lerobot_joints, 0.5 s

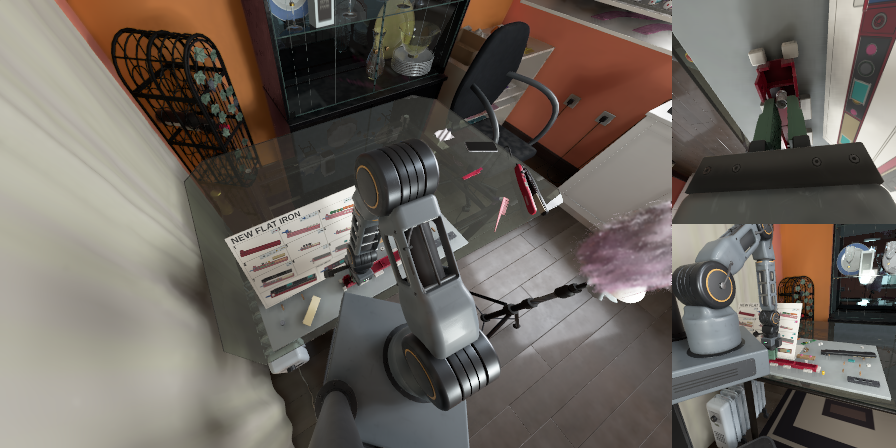R joints -36 46 134 6 0 81, 291 167 48, 0 0 -100, 77 63 0, 11. Torso joints 565. Base. Head 12 58. Camera 7 181 828, 52 11 -85, 21 -98 0
{"j1.pos": -35.8, "j2.pos": 45.6, "j3.pos": 134.3, "j4.pos": 5.9, "j5.pos": 0.2, "j6.pos": 80.6, "grip.pos": 12, "t1.pos": 565.0, "forward.pos": 0.0, "left.pos": 0.0, "turn_left.pos": 0.0, "pan.pos": 11.9, "tilt.pos": 58.0}

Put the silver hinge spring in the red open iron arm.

{"j1.pos": -35.9, "j2.pos": 47.2, "j3.pos": 133.6, "j4.pos": 4.7, "j5.pos": -0.7, "j6.pos": 82.0, "grip.pos": 28, "t1.pos": 565.0, "forward.pos": 0.2, "left.pos": 0.0, "turn_left.pos": 0.0, "pan.pos": 11.9, "tilt.pos": 58.0}
